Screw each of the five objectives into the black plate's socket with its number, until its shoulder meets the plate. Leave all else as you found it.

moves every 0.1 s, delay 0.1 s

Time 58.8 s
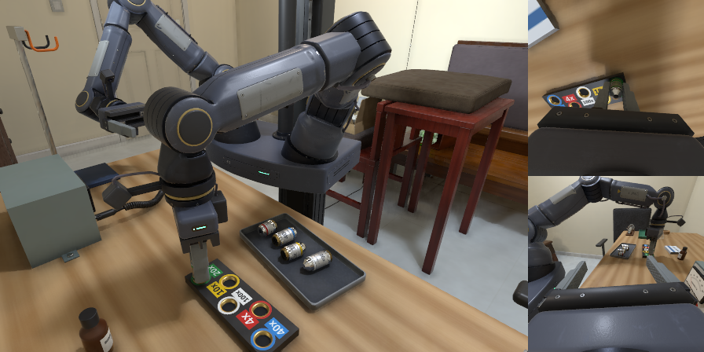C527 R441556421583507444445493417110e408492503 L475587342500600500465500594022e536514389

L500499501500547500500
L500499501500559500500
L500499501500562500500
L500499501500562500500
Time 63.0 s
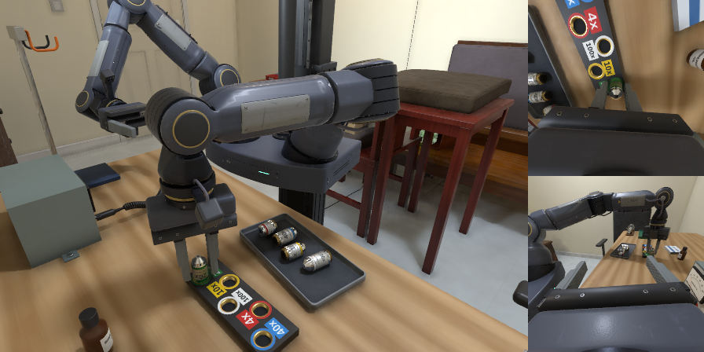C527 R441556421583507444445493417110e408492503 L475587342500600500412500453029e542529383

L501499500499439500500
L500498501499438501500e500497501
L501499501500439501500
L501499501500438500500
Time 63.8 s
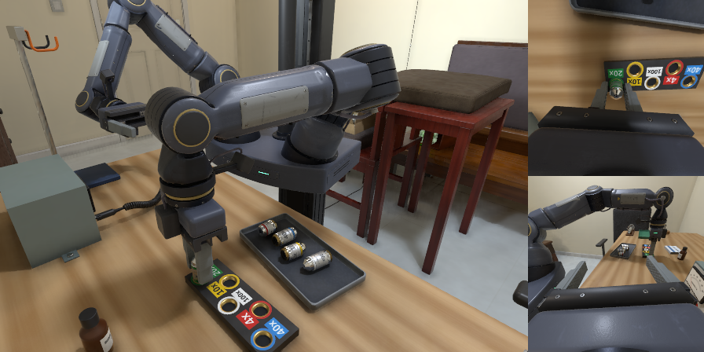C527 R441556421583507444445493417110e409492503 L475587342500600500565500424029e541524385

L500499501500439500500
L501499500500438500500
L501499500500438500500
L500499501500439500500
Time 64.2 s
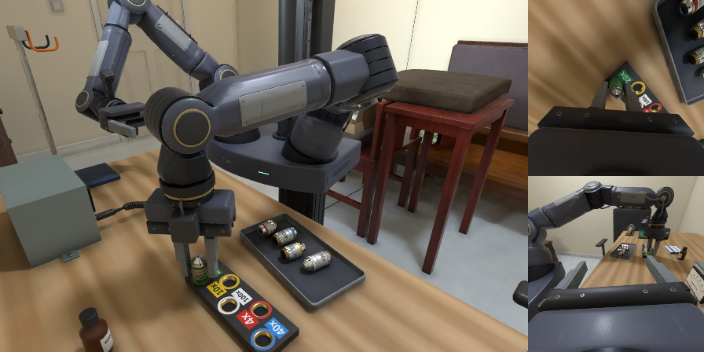C527 R441556421583507444445493417110e409492503 L475587342500600500600500503029e540521386

L500499501500439500500
L500498501500439500500e497496502
L500498501500439500500
L501499501500440500500
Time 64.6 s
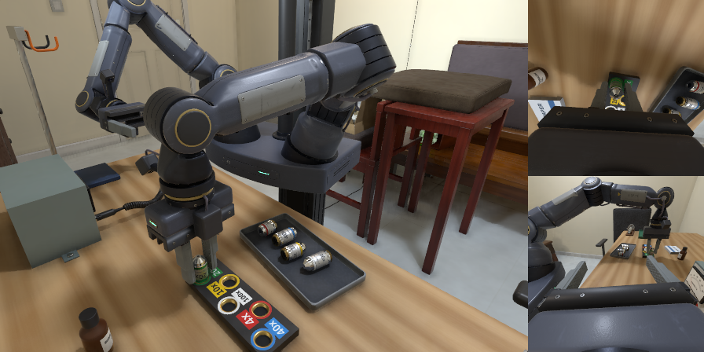C527 R441556421583507444445493417110e409492503 L475587342500600500559500581029e538518387

L501500501500439500500
L500499501500443500490
L500499501500463500500
L501499501500487500500
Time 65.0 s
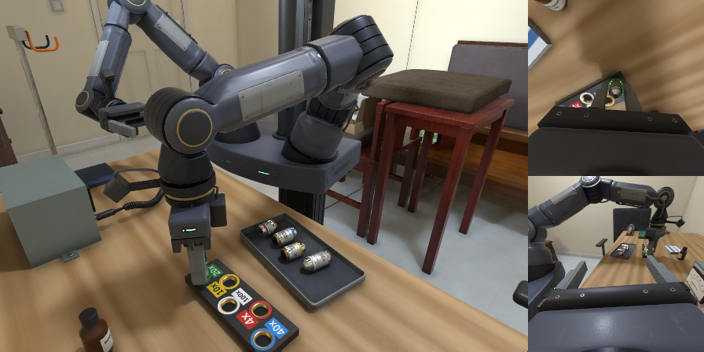C527 R441556421583507444445493417110e408492503 L475587342500600500476500597029e537515389

hold
L501499501500504500500
L501499501500525500500
L501499501500548500496
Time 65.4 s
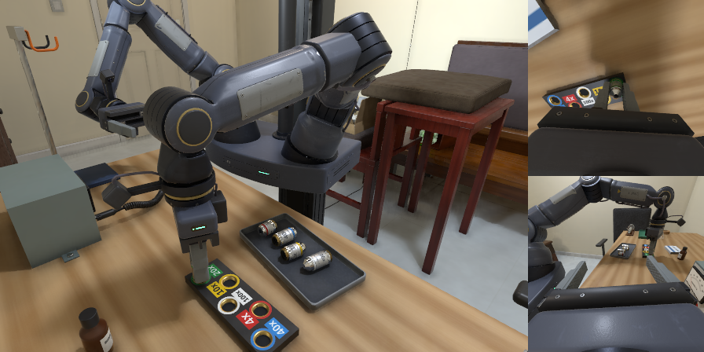C527 R441556421583507444445493417110e408492503 L475587342500600500467500594022e537514389

L501499501500560500500
L501499501500562500500
L501499501500560500500
L501499501500561500500
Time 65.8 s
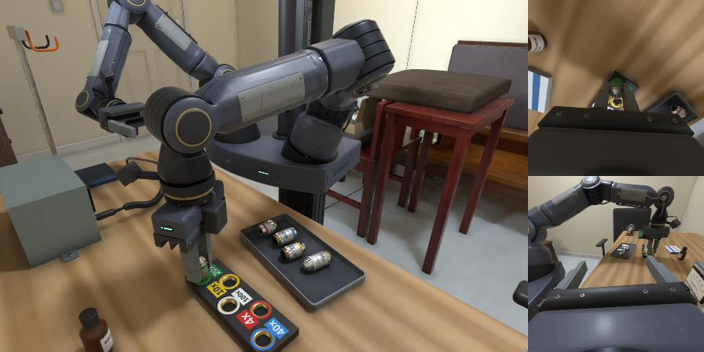C527 R441556421583507444445493417110e408492503 L475587342500600500543500590022e538517388

L500499501500562500500
L500499501500560500500
L500499501500562500500
L500500501500562500500
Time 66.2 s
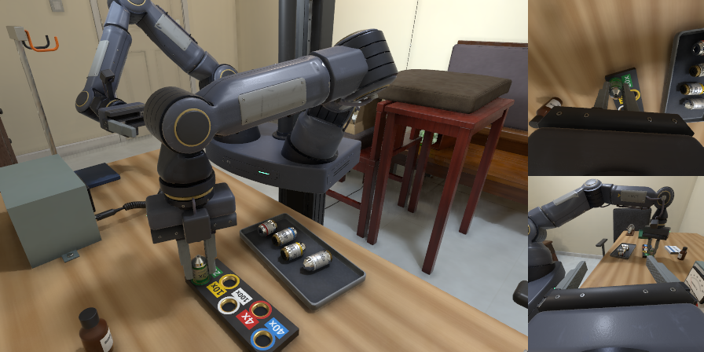C527 R441556421583507444445493417110e408492503 L475587342500600500597500524022e539520386

L500500500499562500500
L500499500500561500500e504511497
L500500501500561500500
L500500501500562500500
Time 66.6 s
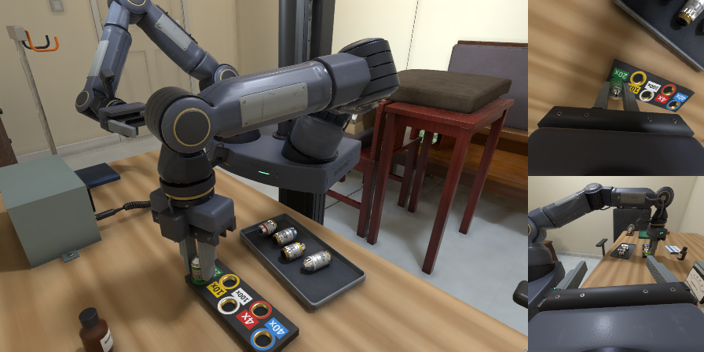C527 R441556421583507444445493417110e408492503 L475587342500600500579500439022e541523385

L500500501500561500500
L500500501500561500500
L500500501500562500500
L500500501500560500500
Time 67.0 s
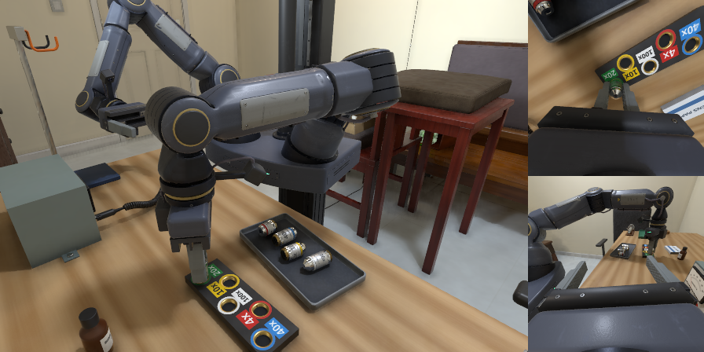C527 R441556421583507444445493417110e408492503 L475587342500600500500500400022e542526384

L500500501500560500500
L500500501500562500500
L500500501500562500500
L500500501500561500500
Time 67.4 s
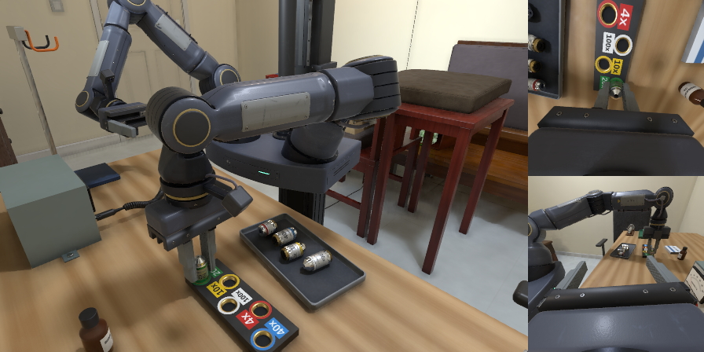C527 R441556421583507444445493417110e408492503 L475587342500600500423500437022e542528383

L500500501500562500500
L500500502500561500500
L500500502500561500500
L500500502500557500510e499508498
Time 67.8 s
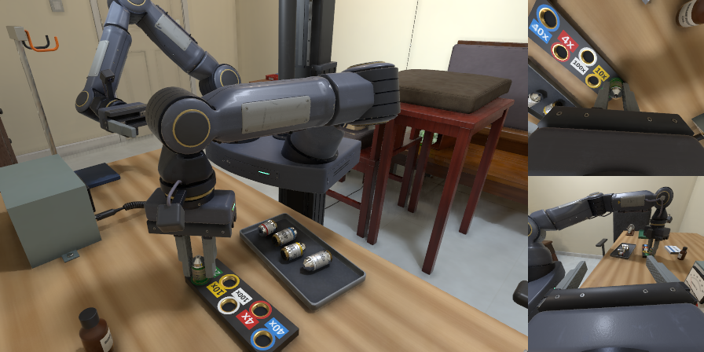C527 R441556421583507444445493417110e408492503 L475587342500600500402500521022e542530383

L500500501500537500507
hold
L500500501500502500500
hold
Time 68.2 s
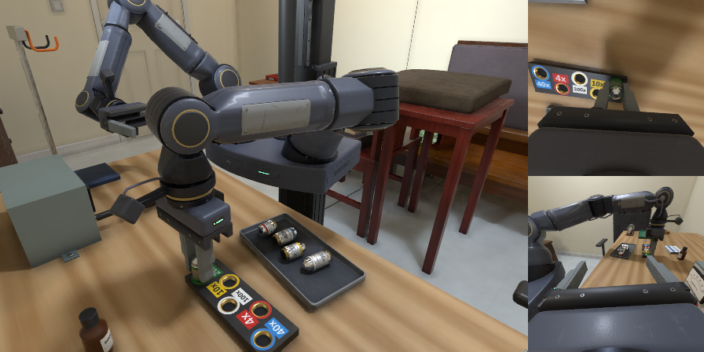C527 R441556421583507444445493417110e408492503 L475587342500600500428500569022e542532382

L501499501
hold
hold
hold
L500499501500478500500
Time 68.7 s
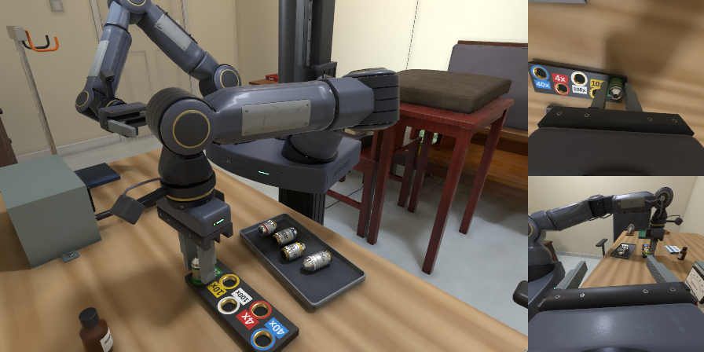C527 R441556421583507444445493417110e408492503 L475587342500600500428500569029e543532382

L500499501500456500500
L500499501500447500500
L501499501500447500500
L501498500500447500500
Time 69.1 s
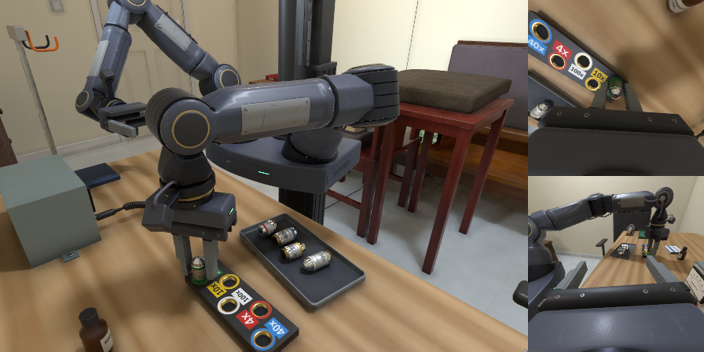C527 R441556421583507444445493417110e408492503 L475587342500600500401500517029e542531382

L500498500500446500500
L500499501500446500500e499498501
L500499501500448500500
L501499501500448500500
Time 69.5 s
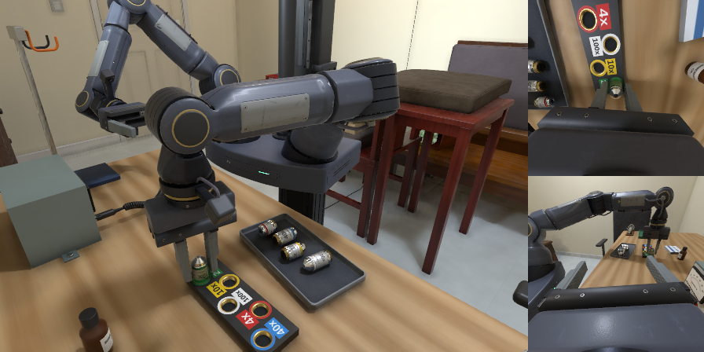C527 R441556421583507444445493417110e408492503 L475587342500600500418500442029e542529383

L500499501500446500500
L501499501499447500500
L500499501499446500500
L501499501500447500500
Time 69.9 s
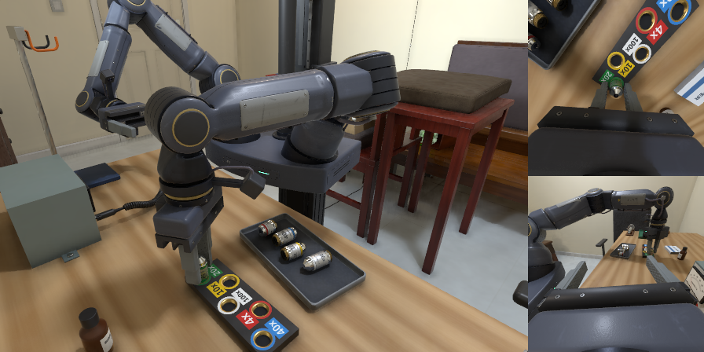C527 R441556421583507444445493417110e408492503 L475587342500600500483500402029e542527384

L500499501500450501488
L500499500500468501500
L500499501500489500500
hold
